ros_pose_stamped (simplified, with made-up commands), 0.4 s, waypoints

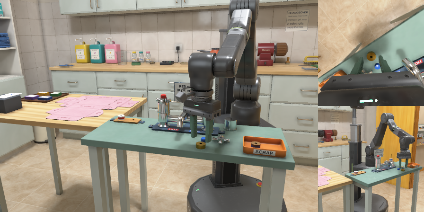R 503 -354 860, 0 1 -100, -79 -61 0, 46. Camera 1239 -562 1175, -96 10 -27, 11 99 -3
pose: {position: {x: 0.5028, y: -0.3536, z: 0.8602}, orientation: {x: -0.898, y: 0.441, z: 0.003, w: 0.003}}
gripper: {position: 0.0458}

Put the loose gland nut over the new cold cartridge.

pose: {position: {x: 0.5013, y: -0.3529, z: 0.8390}, orientation: {x: -0.898, y: 0.441, z: 0.001, w: 0.003}}
